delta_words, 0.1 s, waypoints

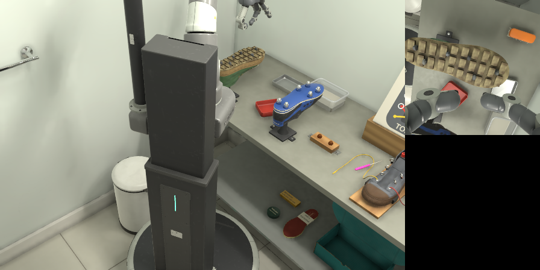R 211 852 1765, 0 100 -1, 61 0 79, 25, tips 0 -28 158, 30 124 157, 0 20 160, -30 125 157. Base. Camera 1176, 1 64 77, 100 -1 0

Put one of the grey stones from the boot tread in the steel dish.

R left 6 down 5 away 10 tipaway 1 cw 8 close 5t500503500i500499501m500497499r500500501 B500500500
